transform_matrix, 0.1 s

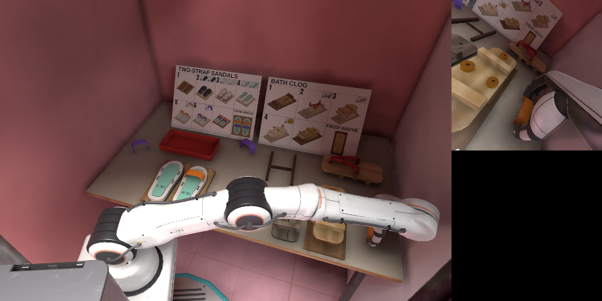R 169 -769 32, 0 0 -100, 93 -36 0, 81, tips 21 15 177, 34 118 178, 9 117 178, -14 57 94, -30 55 84. Base. Camera -343 -293 902, 73 0 -68, -3 -100 -4
matrix: 0.363 0.932 0.003 0.169 0.932 -0.363 -0.002 -0.769 -0.001 0.004 -1.000 0.032; gripper: 0.081; thumb: 0.021 0.015 0.177; index: 0.034 0.118 0.178; middle: 0.009 0.117 0.178; ring: -0.014 0.057 0.094; little: -0.030 0.055 0.084
base: 0.000 0.000 0.000

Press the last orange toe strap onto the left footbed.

gripper: 0.060; thumb: 0.021 0.022 0.177; index: 0.034 0.107 0.178; middle: 0.009 0.110 0.178
